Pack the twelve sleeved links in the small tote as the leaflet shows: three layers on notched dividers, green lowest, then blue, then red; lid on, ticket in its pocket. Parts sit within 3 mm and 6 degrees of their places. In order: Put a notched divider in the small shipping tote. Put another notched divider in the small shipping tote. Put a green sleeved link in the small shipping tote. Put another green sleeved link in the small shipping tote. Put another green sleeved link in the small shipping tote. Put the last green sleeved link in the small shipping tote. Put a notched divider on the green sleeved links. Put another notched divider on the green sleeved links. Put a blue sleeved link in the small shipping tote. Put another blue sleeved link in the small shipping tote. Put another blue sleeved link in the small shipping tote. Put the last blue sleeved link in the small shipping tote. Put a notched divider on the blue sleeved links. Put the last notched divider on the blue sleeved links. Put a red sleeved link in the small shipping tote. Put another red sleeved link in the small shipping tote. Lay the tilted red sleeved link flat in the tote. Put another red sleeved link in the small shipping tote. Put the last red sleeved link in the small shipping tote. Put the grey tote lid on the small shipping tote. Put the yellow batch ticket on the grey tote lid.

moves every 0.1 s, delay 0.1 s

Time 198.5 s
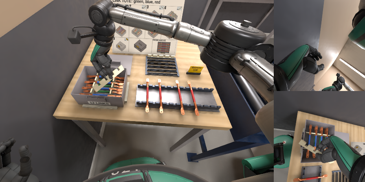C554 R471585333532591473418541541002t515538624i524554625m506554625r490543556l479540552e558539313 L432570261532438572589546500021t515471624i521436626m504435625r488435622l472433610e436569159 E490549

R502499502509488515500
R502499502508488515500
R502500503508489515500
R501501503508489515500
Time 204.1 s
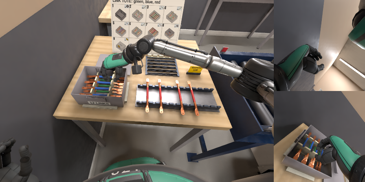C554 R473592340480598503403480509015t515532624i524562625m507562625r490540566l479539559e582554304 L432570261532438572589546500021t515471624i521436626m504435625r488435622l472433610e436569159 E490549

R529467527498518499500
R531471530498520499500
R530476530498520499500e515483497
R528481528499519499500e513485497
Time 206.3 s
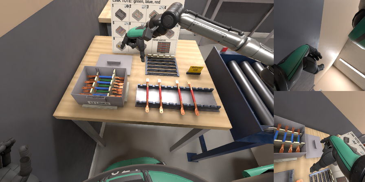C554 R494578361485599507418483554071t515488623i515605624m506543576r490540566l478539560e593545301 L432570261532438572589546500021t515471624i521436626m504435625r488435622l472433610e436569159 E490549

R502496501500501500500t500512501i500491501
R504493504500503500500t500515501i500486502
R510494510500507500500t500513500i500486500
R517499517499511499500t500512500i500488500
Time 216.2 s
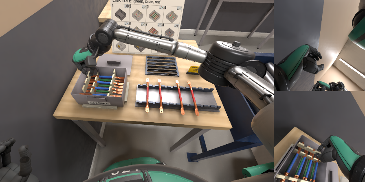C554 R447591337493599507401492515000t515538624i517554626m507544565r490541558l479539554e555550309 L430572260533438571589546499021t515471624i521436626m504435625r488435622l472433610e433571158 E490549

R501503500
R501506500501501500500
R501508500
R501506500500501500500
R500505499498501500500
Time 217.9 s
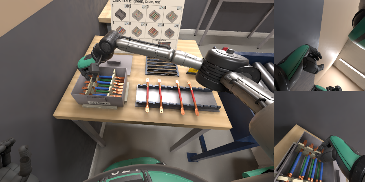C554 R447601337493600502402492517000t515538624i517554626m507544565r490541558l479539554e554555307 L430572260533438571589546499021t515471624i521436626m504435625r488435622l472433610e433571158 E490549

R500504500
hold
hold
hold
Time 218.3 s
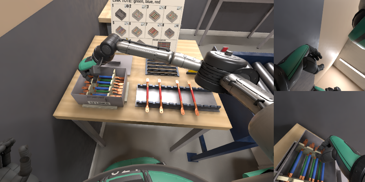C554 R447602337493600502402492517000t515538624i517554626m507544565r490541558l479539554e554556307 L430572260533438571589546499021t515471624i521436626m504435625r488435622l472433610e433571158 E490549

R500500499t501505498i501494498
Rt501500500i500499500
R500500500t500499500i500501500
Rt500499500i500502500
Rt500498500i500502500
Rt500497500i500503500
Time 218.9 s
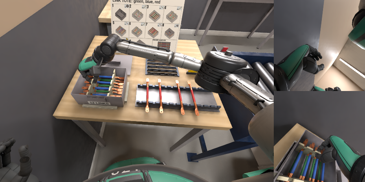C554 R447602337493600502402492517000t515536624i517556626m507544565r490541558l479539554e554556307 L430572260533438571589546499021t515471624i521436626m504435625r488435622l472433610e433571158 E490549

Rt500495500i499505499m500500504r500500502l500500502
Rt500498500m500500506l500500503
Rt500499500m500500503r500499505
Ri499501500m500500505
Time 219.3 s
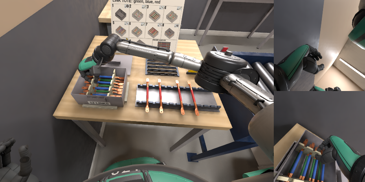C554 R447602337493600502402492517004t515532624i517560625m507543569r490541560l479539556e554556307 L430572260533438571589546499021t515471624i521436626m504435625r488435622l472433610e433571158 E490549

R500497500m500499503r500499503l500500502
R500492500r500500502
R505484499m500500502r500500502l500500502e506490503
R514477498500499499500
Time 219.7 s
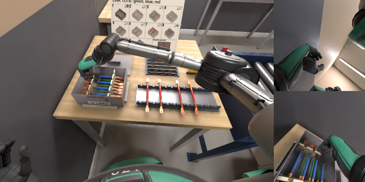C554 R447600337493600502402492517004t515532624i516561625m507542572r491540564l479538558e555554308 L430572260533438571589546499021t515471624i521436626m504435625r488435622l472433610e433571158 E490549

R529476497500498497500r499500502
R543481494499498495500l500501501
R553487493499497493500m499501501
R557492493498497492500
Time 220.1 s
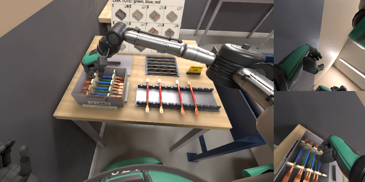C554 R461591337497600501401497513004t515533624i516561625m507543574r490540566l479539559e569549310 L432570261532438572589546500021t515471624i521436626m504435625r488435622l472433610e436569159 E490549

R558496493498497492500
R559500492498497492500e542491487
R558504492498497493500e541491484
R558508493498497493500
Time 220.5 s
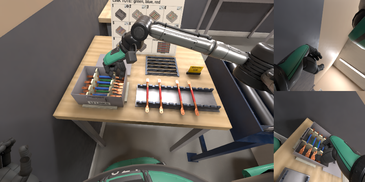C554 R484589334507600500401507509005t515533624i516561625m506544574r490540566l479539560e586545305 L432570261532438572589546500021t515471624i521436626m504435625r488435622l472433610e436570159 E490549

R554516493498497493500
R548524494498497494500
R538528495498498495500
R526529497
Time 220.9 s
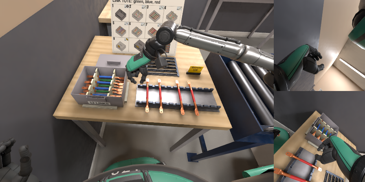C554 R505596332515599499401515505005t515533624i516561625m506544574r490540566l479539560e598546297 L432570261532438572589546500021t515471624i521436626m504435625r488435622l472433610e436569160 E490549

R515525499500499498500
R507518500
R503510500
hold
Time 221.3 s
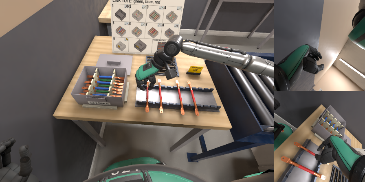C554 R511604332517599499402517504005t515533624i516561625m506544574r490540566l479539560e600548295 L432570261532438572589546500021t515471624i521436626m504435625r488435622l472433610e436569159 E490549

hold
hold
R500503500
R501506500
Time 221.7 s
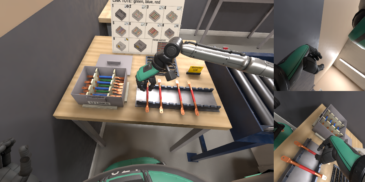C554 R511606332517599499402517504005t515533624i516561625m506544574r490540566l479539560e600548295 L432570261532438572589546500021t515471624i521436626m504435625r488435622l472433610e436569159 E490549

R502510499
R503512499
R503512499
R502509500500501500500
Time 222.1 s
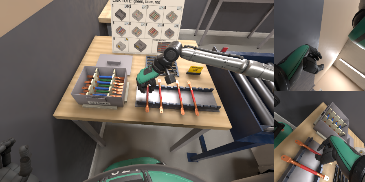C554 R512610331517599499402517504005t515533624i516561625m506544574r490540566l479539560e601549294 L432570261532438572589546500021t515471624i521436626m504435625r488435622l472433610e436569159 E490549

R501506500
R501504500
hold
hold
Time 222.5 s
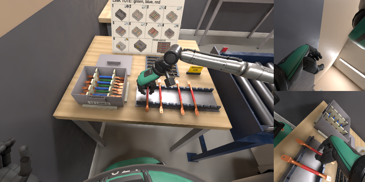C554 R513612331517599499402517505005t515533624i516561625m506544574r490540566l479539560e601550294 L432570261532438572589546500021t515471624i521436626m504435625r488435622l472433610e436569159 E490549

hold
Rt500505500i500496500
hold
Rt500505500i500496500
Rt500501500
Rt500504498i501496498m500500499l500500499
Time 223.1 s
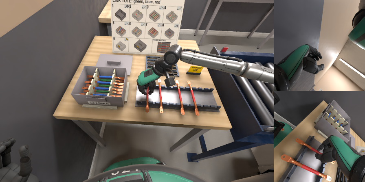C554 R513612331517599499402517505000t515536625i516558626m506544574r490540566l479539560e601550294 L432570261532438572589546500021t515471624i521436626m504435625r488435622l472433610e436569159 E490549

Rt500508497i501492497m501500497r500500497l500500497
R500497500t501508497l501500497
R500491500m500500497
R500488500m500500497r500500497l501501498
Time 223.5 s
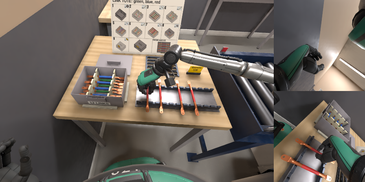C554 R513612331517599499402517505000t515537624i516557625m507544572r490540563l479539557e601550294 L432570261532438572589546500021t515471624i521436626m504435625r488435622l472433610e436569159 E490549

Rm500500497l501500498
Rm500500497r500500497l500500498
Rm500500497r500501497l500500498
hold
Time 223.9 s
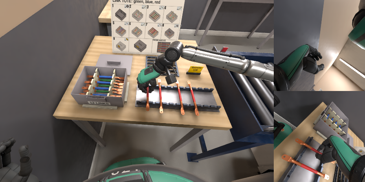C554 R513609331517599499402517505000t515537624i516557625m507544569r490540561l479540555e601549294 L432570261532438572589546500021t515471624i521436626m504435625r488435622l472433610e436569159 E490549

Rm500500497l501499499
Rm500500498r500500499
hold
hold
Rl501499501
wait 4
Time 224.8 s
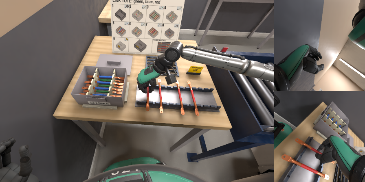C554 R513609331517599499402517505000t515537624i516557625m507544565r490540558l479538554e601549294 L432570261532438572589546500021t515471624i521436626m504435625r488435622l472433610e436569159 E490549

hold
R499494500
R498488500500501500500e499493503
R493479499500506500500
R488475499500511500500
R481474498500515500500
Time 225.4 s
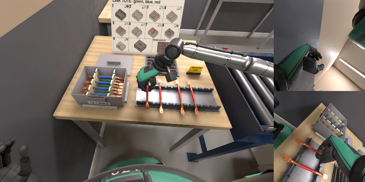C554 R511605331517598498402517508000t515537624i516557625m507544565r490540558l479538554e601547295 L432570261532438572589546500021t515471624i521436626m504435625r488435622l472433610e436569159 E490549

R478478498499518500500
R476482498499520500500
R476486498500521500500
R475488497500520499500
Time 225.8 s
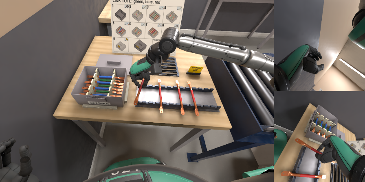C554 R502595330516598493408518534000t515537624i516557625m507544565r490540558l479538554e596545300 L432570261532438572589546500021t515471624i521436626m504435625r488435622l472433610e436570159 E490549

R475489497500520500500
R476491498500521500500
R476492498500521500500
R476493497500520499500e475497514
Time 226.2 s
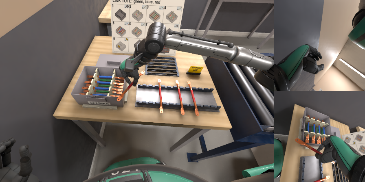C554 R492591329514598488421518558000t515537624i516557625m507544565r490540558l479538554e587546305 L432570261532438572589546500021t515471624i521436626m504435625r488435622l472433610e436570159 E490549

R476494497500520499500e474498513
R476495497500521500500e472498512
R476495497500521500500
R476496497501520500500
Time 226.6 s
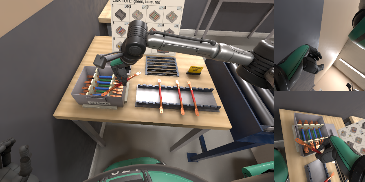C554 R482589327510598484441519578000t515537624i516557625m507544565r490540558l479538554e576545309 L432570261532438572589546500021t515471624i521436626m504435625r488435622l472433610e436569159 E490549

R476496497501520500500
R476497497500521499500
R476498497500521499500
R476499497500520500500
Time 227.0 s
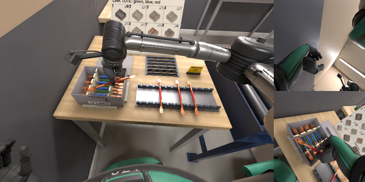C554 R473588326506598482466519592000t515537624i516557625m507544565r490540558l479538554e562545312 L432570261532438572589546500021t515471624i521436626m504435625r488435622l472433610e436570159 E490549

R477501497500520500500
R478503497500519500500
R479506497500518500500
R482509498500515500500e474501498
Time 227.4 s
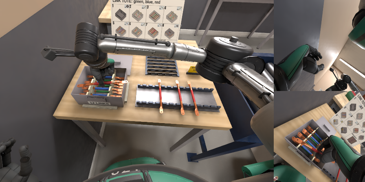C554 R463589325501598480492520598000t515537624i516557625m507544565r490540558l479538554e549547312 L432570261532438572589546500021t515471624i521436626m504435625r488435622l472433610e436570159 E490549

R486511498500512500500
R492511499501507499500
R496510499500504500500
R499506500
